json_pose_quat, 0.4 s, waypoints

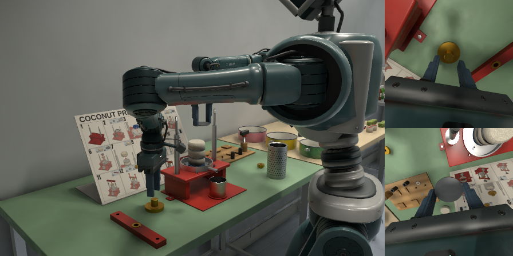R 453 -214 208, 0 0 -100, 36 93 0, 57. L 468 117 64, 0 0 -100, -16 99 0, 38. Base. Camera -38 929 485, 41 -88 -24, -91 -42 0
{"right": {"position": [0.453, -0.214, 0.208], "rotation": [0.000, -0.186, -0.983, 0.001], "gripper": 0.057}, "left": {"position": [0.468, 0.117, 0.064], "rotation": [0.000, -0.082, 0.997, 0.000], "gripper": 0.038}, "base": [0.000, 0.000, 0.000]}

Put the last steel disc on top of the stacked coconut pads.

{"right": {"position": [0.427, -0.104, 0.215], "rotation": [0.001, -0.176, -0.984, 0.000], "gripper": 0.052}}
